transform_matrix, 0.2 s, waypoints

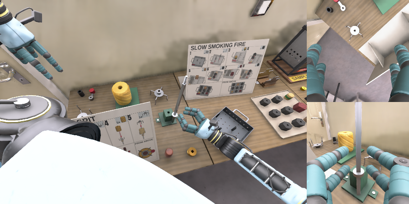R 410 60 152, 17 99 0, 99 -17 0, 28, tips 19 -22 131, 19 22 131, -19 22 131, -19 -22 131. L 200 521 387, 0 0 -100, 0 -100 0, 112, tips 19 66 131, 19 -66 131, -19 -66 131, -19 66 131. Base. Head 32 57. Camera 111 38 674, 46 28 -84, 52 -85 0
right matrix: -0.003 0.986 0.169 0.410 0.001 -0.169 0.986 0.060 1.000 0.003 -0.001 0.152; gripper: 0.028; thumb: 0.019 -0.022 0.131; index: 0.019 0.022 0.131; middle: -0.019 0.022 0.131; ring: -0.019 -0.022 0.131
left matrix: 1.000 0.000 -0.002 0.200 0.000 -1.000 -0.002 0.521 -0.002 0.002 -1.000 0.387; gripper: 0.112; thumb: 0.019 0.066 0.131; index: 0.019 -0.066 0.131; middle: -0.019 -0.066 0.131; ring: -0.019 0.066 0.131
base: 0.000 0.000 0.000
head: 0.551 0.999

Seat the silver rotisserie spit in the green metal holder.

right matrix: -0.003 0.986 0.168 0.410 0.001 -0.168 0.986 0.061 1.000 0.003 0.000 0.152
left matrix: 1.000 0.000 -0.001 0.200 0.000 -1.000 -0.001 0.521 -0.001 0.001 -1.000 0.387
head: 0.550 0.997
